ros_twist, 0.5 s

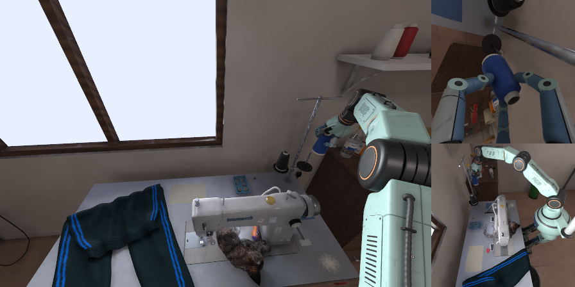R 641 -366 326, 42 -11 -90, 87 -23 44, 42, tips 0 -27 146, 26 15 146, -27 16 146. Base. Camera 61 203 754, 80 -6 -59, -8 -100 0

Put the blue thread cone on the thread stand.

twist: {linear: {x: 0.056, y: 0.021, z: -0.130}, angular: {x: 0.00, y: 0.00, z: 0.00}}
gripper: {position: 0.027}
thumb: {thumb_x: 0.000, thumb_y: 0.000, thumb_z: 0.000}
index: {index_x: 0.000, index_y: 0.000, index_z: 0.000}
middle: {middle_x: 0.000, middle_y: 0.000, middle_z: 0.000}
cmd_vel: {linear: {x: 0.000, y: 0.000}, angular: {z: 0.000}}
